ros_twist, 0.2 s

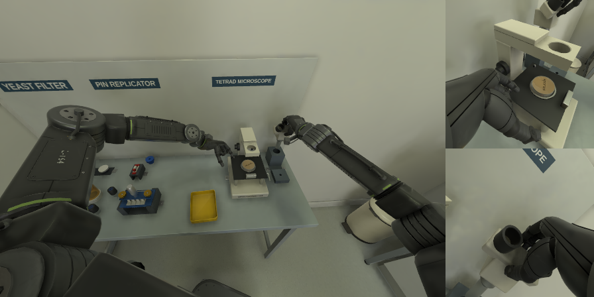R 734 -63 249, 53 19 -83, 76 32 56, 33, tips 13 16 104, 17 61 105, 3 61 105, -11 61 102, -23 59 92. L 558 150 158, -26 -61 -75, -96 22 15, 47, tips 13 1 104, 12 -80 106, 5 -37 62, -8 -33 56, -18 -33 50. Base. Camera 135 27 637, 69 23 -69, 32 -95 0

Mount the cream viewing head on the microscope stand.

right_twist: {linear: {x: -0.137, y: 0.084, z: 0.161}, angular: {x: -0.16, y: 0.01, z: 0.09}}
right_gripper: {position: 0.018}
right_thumb: {thumb_x: 0.000, thumb_y: 0.000, thumb_z: 0.000}
right_index: {index_x: 0.000, index_y: 0.000, index_z: 0.000}
right_middle: {middle_x: 0.000, middle_y: 0.000, middle_z: 0.000}
right_ring: {ring_x: 0.000, ring_y: 0.000, ring_z: 0.000}
right_little: {little_x: 0.000, little_y: 0.000, little_z: 0.000}
left_twist: {linear: {x: -0.133, y: 0.198, z: 0.030}, angular: {x: 0.11, y: 0.32, z: -0.27}}
left_gripper: {position: 0.047}
left_thumb: {thumb_x: 0.000, thumb_y: 0.000, thumb_z: 0.000}
left_index: {index_x: 0.000, index_y: 0.000, index_z: 0.000}
left_middle: {middle_x: 0.000, middle_y: 0.000, middle_z: 0.000}
left_ring: {ring_x: 0.000, ring_y: 0.000, ring_z: 0.000}
left_little: {little_x: 0.000, little_y: 0.000, little_z: 0.000}
cmd_vel: {linear: {x: 0.000, y: 0.000}, angular: {z: 0.00}}
